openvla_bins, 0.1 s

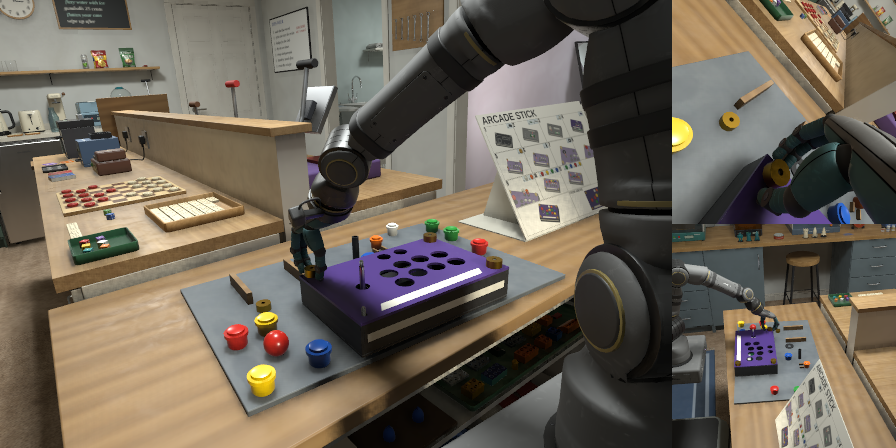R -38 72 681, 8 95 31, -54 -22 81, 29, tips 12 18 105, 20 60 105, 6 60 105. Base. Camera 358, -6 -95 -31

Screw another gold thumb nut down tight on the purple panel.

126 129 128 125 103 121 94 128 128 128 128 128 128 128 128 128 128 128 128
